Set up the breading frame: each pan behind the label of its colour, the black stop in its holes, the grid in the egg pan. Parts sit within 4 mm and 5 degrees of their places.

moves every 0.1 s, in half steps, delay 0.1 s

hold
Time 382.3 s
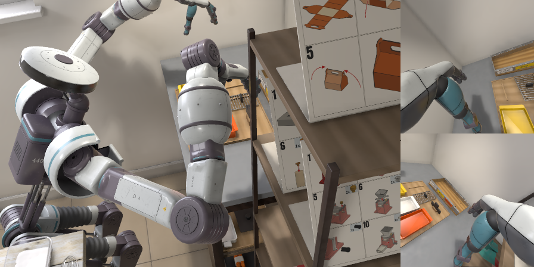C542 R506718521500600500585500553119t521486652i530630654m506630655e477724409 L478727665500600499416499447119t522514652i530370654m506370654e362729686

hold
Li501500500m501500500
Li503500500m502500500
Li503500500m503500500
Li503499500
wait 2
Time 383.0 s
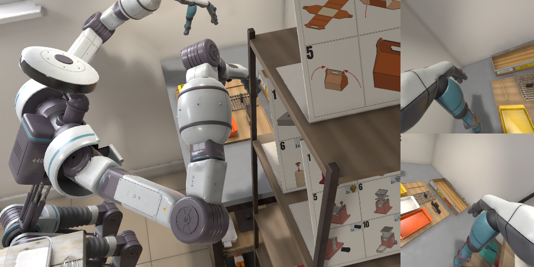C542 R506718521500600500585500553119t521486652i530630654m506630655e477724409 L478727665500600500416499447119t522514652i534370654m509370654e362729686

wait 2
R500494500 L500494500e508504498
R498482499e514506512 L498482499e519514495
R498468499e521504521 L498466499e525512491
R500458500500500500500e522496526 L499454497e530502487
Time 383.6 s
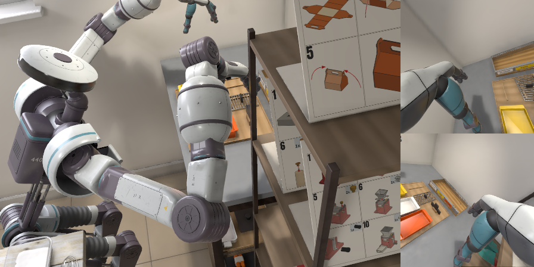C542 R506715521500600500585500553119t521486652i530630654m506630655e478723410 L478724665500600499416500446119t522514652i534370654m509370654e363730685

R500446500e520486530 L501446498e532492484
R498450499e515480522 L500452500e524484486
R498456499e509476517 L500458500502500501500e516480488
R500458500e508474514 L500458500e513480489
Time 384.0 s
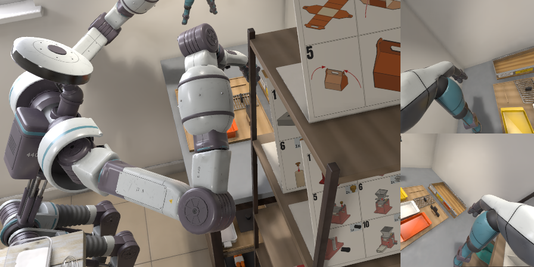C542 R506705521500600500585500553119t521486652i530630654m506630655e482721415 L477714665500600499416500447119t522514652i534370654m509370654e369729682

R500456500e507472516 L500454500e516478488
R502462501e507476513 L500462500500500500500e513480489
R502462501e505474512 L501464498e513478489
R502460501e507472513 L500460500e514478487
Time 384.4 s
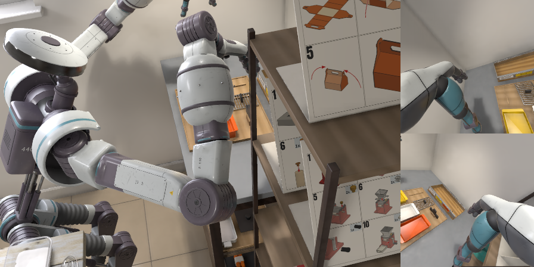C542 R506697521500600500585500553119t521486652i530630654m506630655e483716418 L477705664500600500415500447119t522514652i534370654m509370654e372724680

R500458500e507472516 L502458501e518478485
R500464500e505474512 L502466501e518482485
R502478501e502482508 L502482501e515494485
R503494502e504498509 L502498501e516510488
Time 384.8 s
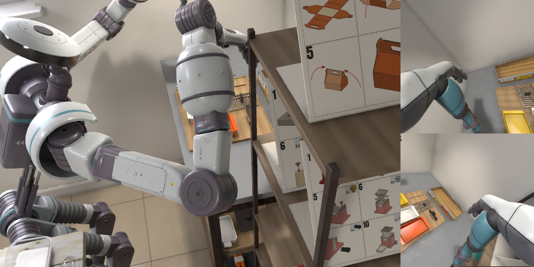C542 R506688521500600500585500553119t521486652i530630654m506630655e484710420 L478697665500600499415500447119t522514652i534370654m509370654e376720677

hold
R502502501
hold
hold
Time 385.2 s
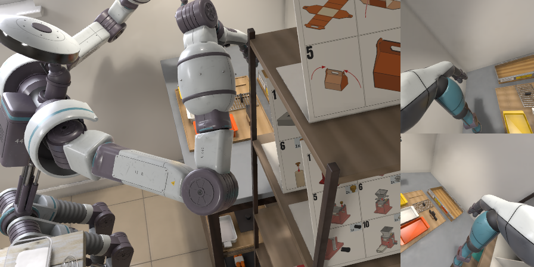C542 R507689521500600500585500553119t521486652i530630654m506630655e485710421 L478697665500600500415500447119t522514652i534370654m509370654e377722676

R495498497 L498514487503492499500t500498501i500502501m500502500e490496506
R491500495e492490486 L497536476505484498500t500495501i500506501m500506500e474494513
R487500490e485484478 L496560461506476497500t500492501i500509501m500509500e465486517
R478498486e482482474 L496570450507470495500t500490501i500509500m500510500e462474518
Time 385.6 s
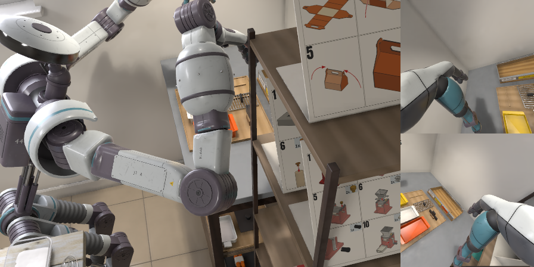C542 R505689521500600500585500553119t521486652i530630654m506630655e484709420 L478703662501600502420502440116t522511652i534376656m509374654e375721677

R471498482e479482468 L494580444509468496500t500488501i500507499m500510500e469464515
R466500479e475480463 L496582445509466496500i500507499m500511500e482454508
R462500474e474486465 L497582443509466496500i500508500m500511500e497452501
R458500472e477492471 L497582443509466496500t500499498i500509500m500511500e510448494
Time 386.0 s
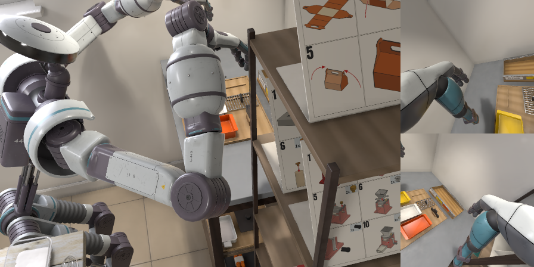C542 R499689517500600500585500553119t521486652i530630654m506630655e480706414 L477719651503599510437509423090t522497655i534386655m509387654e369714680

R457500471e479498472 L497584443509466496500t500495499i500510500m500511500e523448488
R452500471e479498472 L498580446509466496500t500492500i500511500m500511500e537444479
R450500467e475498470 L499582444509466496500t500490500i500511500m500511500e548446472
R448498466e474496469 L497580443509466496500t500489500i500511500m500511500e561446465
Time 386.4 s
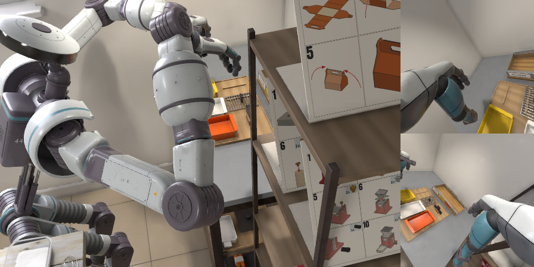C542 R489689511500600500585500553119t521486652i530630654m506630655e475705407 L476737639503598518458517411071t522491653i534399655m509401655e373704678

R448500466499500502500 L497582443509466496500t500490500i500511500m500511500
R450500467 L499582444511466497500t500490500i500511500m500511500
R451500468 L499586444510466499500t500490500i500511500m500511500e584430428
R451500468 L501580445511466497500t500489500i500511500m500511500e583426420
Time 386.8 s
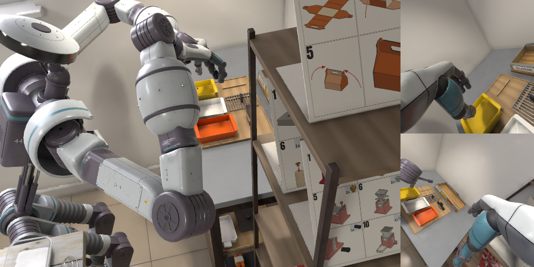C542 R478688504501600500585500553119t521486652i530630654m506630655e469704400 L476755628501597526482525405044t522479654i534413655m509415655e387696669

R453500469 L498578446509468496500t500489500i500506500m500505500e585460417
R456498473 L499572449509470496500t500489500i500506500m500504500e577480424
R461500476e476498477 L499564461506476497500t500489500i500504500e564494435
R466500479e478498478 L500554470504482497500t500496499i500505499m500504499e548508451
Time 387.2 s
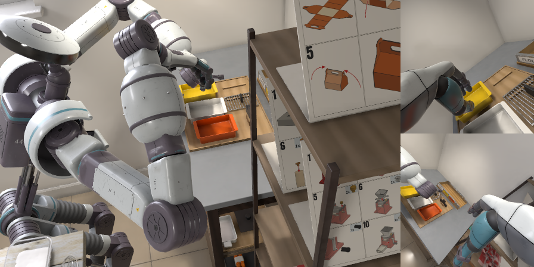C542 R469689497500600500585500553119t521486652i530630654m506630655e464704395 L475771618497595533504533406023t522466654i534423655m509424655e404685652

R470500483e480498482 L500540479503488499500t501486496i499509497m500508497e535514467
R474500485 L498532487502492501500t499498500i500500499m501500500e523516479
R483498489 L499518493t500495499i500501500m500501500e513502484
R490500494 L499512497t501490497i499503499m500503498e507490488
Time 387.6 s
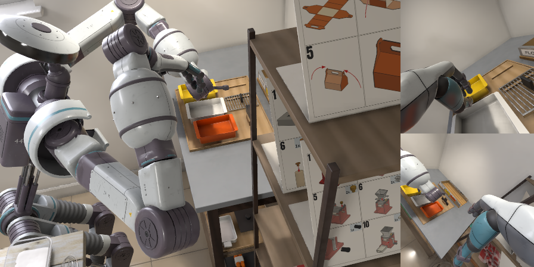C542 R463688494500600500585500553119t521486652i530630654m506630655e460704391 L475779614495594534513535407009t522457652i533428653m509428653e412688644

R495502497 Lt500502501i500497501m500498501e501488494
Lt499505502i500496501
hold
hold
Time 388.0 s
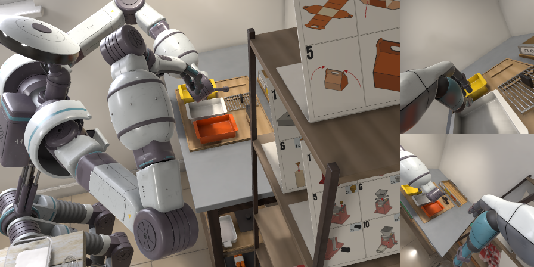C542 R462689493500600500585500553119t521486652i530630654m506630655e459705390 L475780614495594534512534407012t522457653i533425654m509426654e413686643

L500514500
L501526498
L501534498
L501534498t500497500i500501500m500502500
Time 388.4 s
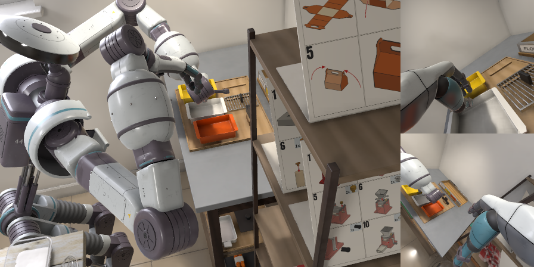C542 R462689493500600500585500553119t521486652i530630654m506630655e459705391 L475783614495594534512534407013t521459653i533425654m509425655e414688643

L501532498t500494500i500504500m500505500
L500524500t500494500m500506500
L500514500t500495500i500505500m500506500
L500506500t500495500i500505500m500506500
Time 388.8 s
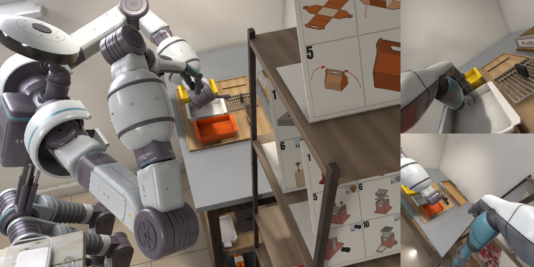C542 R462689493500600500585500553119t521486652i530630654m506630655e460705391 L475789614495594534512534407004t521453653i533428654m509430655e416692642

L500502500t500500499i500505500m500501499
Lt500499500i500501500m499503499
Lt501485495i499506498m499509496
Lt503471489i497512495m498515493
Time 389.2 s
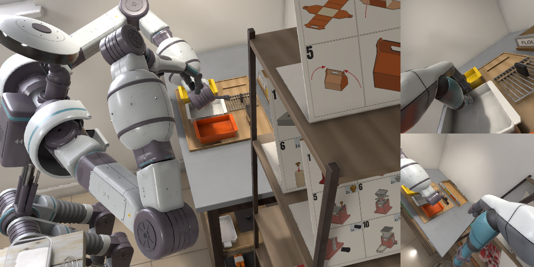C542 R462688493500600500585500553119t521486652i530630654m506630655e460705391 L475790614495594534512534407001t521453653i534431655m509432655e416693642

L500496500498500499500t505462482i496517492m498519490
L499476502491500500500m498519489e483476514
L500450504483500497500i497518492m499520489e469456524
L499424506477500496500e452414524
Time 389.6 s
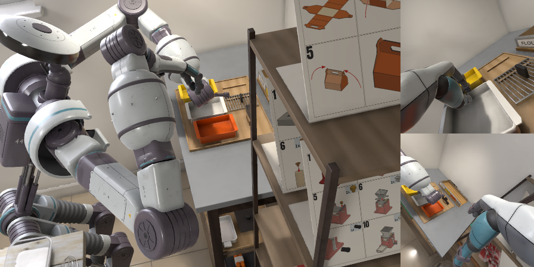C542 R462689493500600500585500553119t521486652i530630654m506630655e459704390 L475787614495595530512530406000t520450653i532432654m506434655e414691643

L499410506471500495500m501518490e443390516
L501400507468502496500e431400526
L502406508469506499500e428438540
L508428511475518500500e438470541
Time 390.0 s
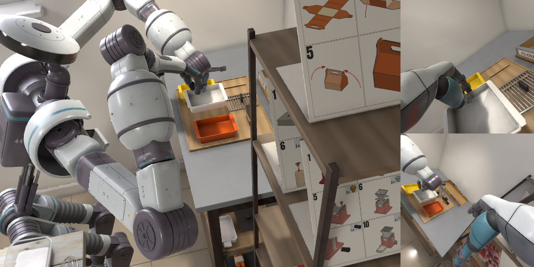C542 R462689493500600500585500553119t521486652i530630654m506630655e459704390 L475768614499599510512510401000t521450653i532433654m507435654e403673648

L514452512484528500500e448480535
L517476510493536501500
L518492508497538501500e475516529
L517500507500538500500m500516491
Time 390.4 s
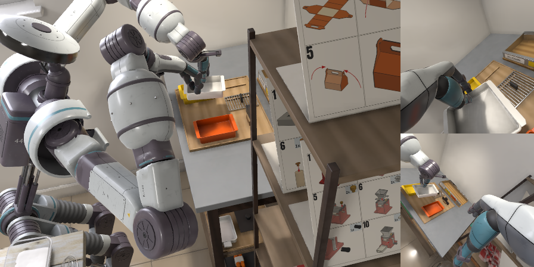C542 R462688493500600500585500553119t521486652i530630654m506630655e459704390 L478760616499600501491501400000t521450653i532433654m507435654e392667655

L517502510501538498500
L517500510499538497500
L517500510498538499500
L517500510500538500500t504463481e472504521
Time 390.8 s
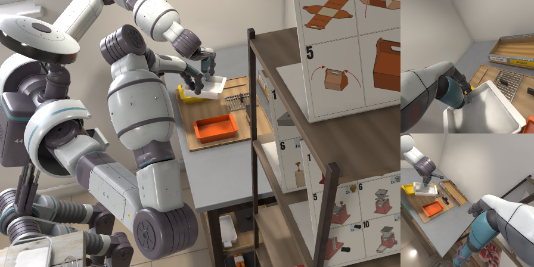C542 R462689493500600500585500553119t521486652i530630654m506630655e459704390 L482760618499600501464501407000t521450653i532433654m507435654e388671660

L517500510500538500500e469502522
L516500509498538499500e469506522
L517500510498538499500e468510525
L517500510498538499500e470514525
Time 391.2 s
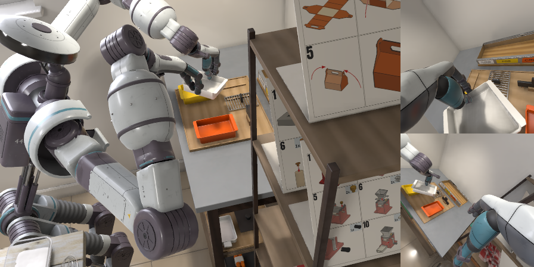C542 R462689493500600500585500553119t521486652i530630654m506630655e459704390 L485760619499600501440500420000t521450653i532433654m507434654e382672664

L517498510498538499500e471514523
L517500510498538499500e472514521
R500500500 L517500510498540499500e472516521
L517500510497540498500e472518521
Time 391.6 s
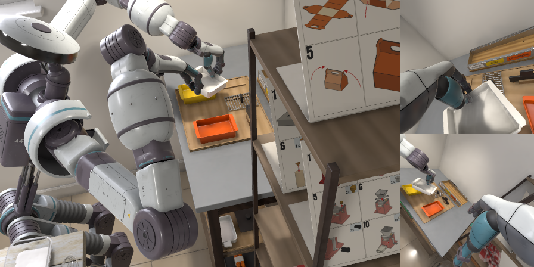C542 R462689493500600500585500553119t521486652i530630654m506630655e459704390 L489760621499600501420500440000t521450653i532433654m507434654e377674668

L517500510497538498500
L517502510496538500500
L519502511496538500500
L517500510497538498500
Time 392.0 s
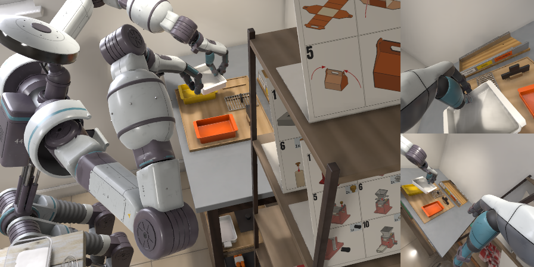C542 R462688493500600500585500553119t521486652i530630654m506630655e459704390 L493760623499600500406499465000t521450653i532433654m507434654e372678672

L517500510497538498500e486520513
L517500510495538497500e490518510
L518500508494538499500
L517500510496538500500
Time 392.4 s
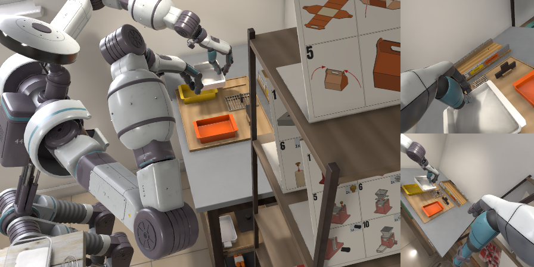C542 R462688493500600500585500553119t521486652i530630654m506630655e459704391 L497760625500600498400500492000t521450653i532433654m507434654e369682675

L517504510496538500500t503463482m500516492
L517502510496538500500
L517502510496538500500
L517500510496538500500m495514493
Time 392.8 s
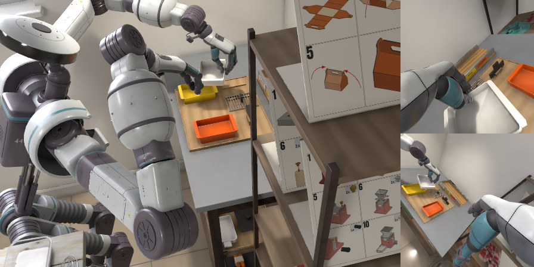C542 R462688493500600500585500553119t521486652i530630654m506630655e459704390 L500760627500600496402500520000t522451653i532433654m512435654e369689677

L517500510496538500500e522540498
L518500508496538500500
L520500509496538500500m499516491
L518500508495538502500
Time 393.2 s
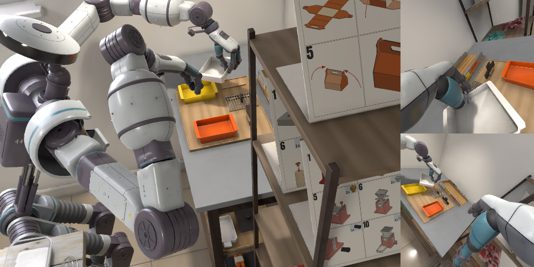C542 R462688493500600500585500553119t521486652i530630654m506630655e460705391 L504760629499600493411502546000t520450653i532433654m507434655e373697677

L518500508496538503500
L517500510497538501500m504517491
L518500508497536501500e546524475
L514500508497528501500e542516478
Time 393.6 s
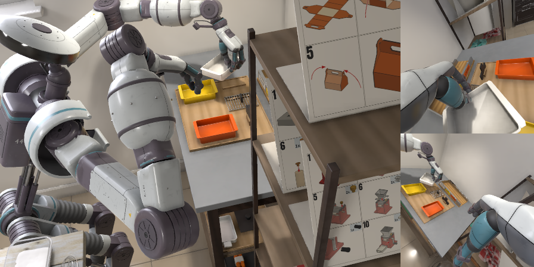C542 R462688493500600500585500553119t521486652i530630654m506630655e460704391 L508760631496599491427504569000t521450653i532433654m506434655e381707674

L510500503497520501500t502463482m500516491e533510482
L503502502499512502500
Lm497515492
hold
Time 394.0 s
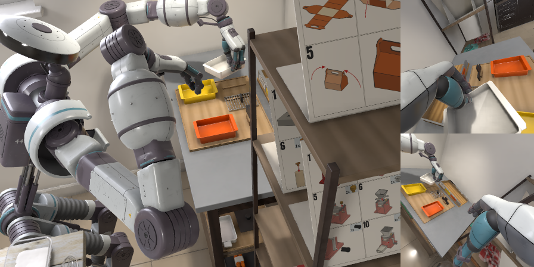C542 R462688493500600500585500553119t521486652i530630654m506630655e460704391 L509760632495599489437505578000t521450653i532433654m512434655e388709670

hold
B500500499
B504500492
B510500479
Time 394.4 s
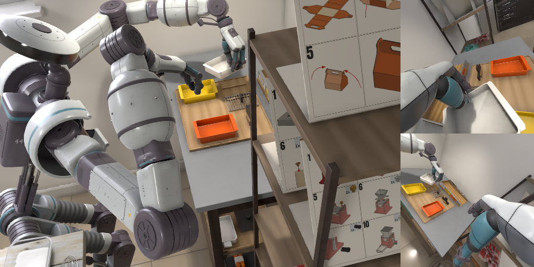C542 R462688493500600500585500553119t521486652i530630654m506630655e459704391 L509760631494599490437505578000t520450653i532433654m509434655e388709670

B517499462
B523499448
B528499437
B532498430
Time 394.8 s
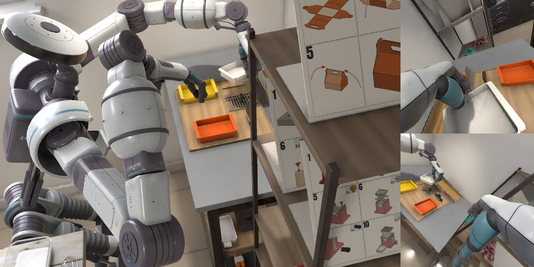C542 R465688482500600500591500542119t521486652i530630654m506630655e452704382 L529760613493599490447505585000t520450653i532433654m509434655e408710667

B533498426
B533498427
B531498430
B528498437
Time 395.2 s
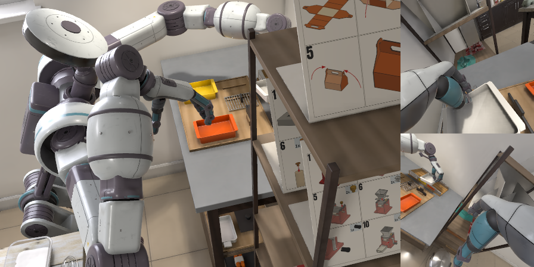C542 R468689461500600500598500522119t521486652i530630654m506630655e434704367 L558760576491599492466505594000t520450653i532433654m509434655e451709655

B524498447
B518499461
B511500476
hold
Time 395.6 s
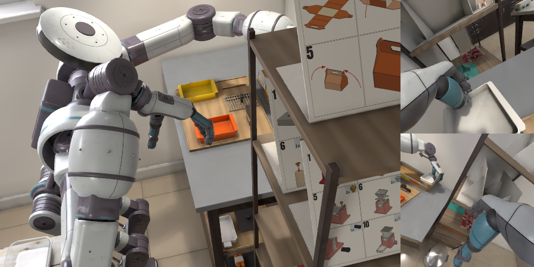C542 R468689446500600500600500508119t521486652i530630654m506630655e419704357 L573761548490599494480504598000t520450653i532433654m509434655e481709639

hold
hold
hold
hold
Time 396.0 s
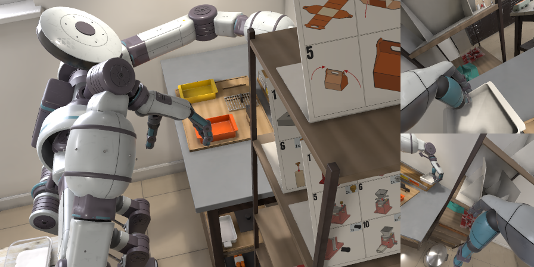C542 R467688447500600500600500507119t521486652i530630654m506630655e417704357 L573760547490599493480505598000t520450653i532433654m509434655e483709637

hold
hold
hold
L515508502
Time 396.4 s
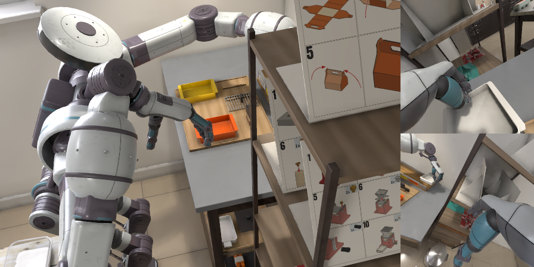C542 R467689446500600500600500507119t521486652i530630654m506630655e417704357 L573760547490599493480504598000t520450653i532433654m509434655e484709637

L531518501
L539532499
L537538500
L525534500501502498500
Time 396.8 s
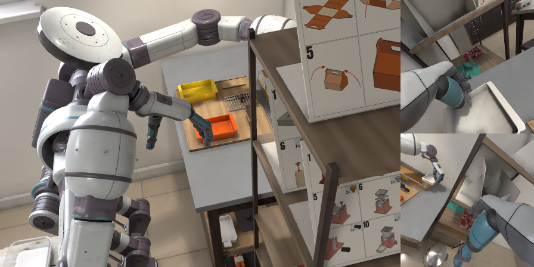C542 R467688446500600500600500507119t521486652i530630654m506630655e417704357 L579765547490599493480505598000t520450653i532433654m509434655e486712633

L511522501
L502512501
L500506500
Le500494500
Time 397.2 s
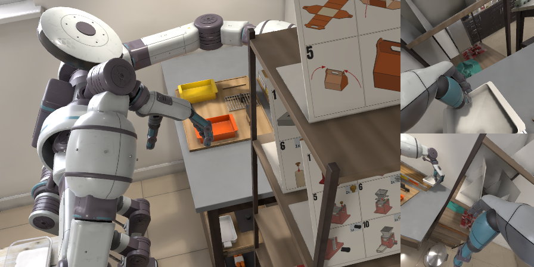C542 R467688446500600500600500507119t521486652i530630654m506630655e417704357 L582769547490599493481505598000t520450653i532433654m509434655e488716630

hold
L500500500
hold
L499502502
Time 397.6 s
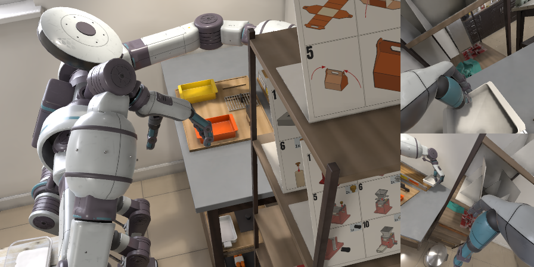C542 R467688446500600500600500507119t521486652i530630654m506630655e417704357 L582770547491599494481505598000t520450653i532433654m509434655e488715630

L499512502495504504500
L498524503491506509500
L500530504
L501526503
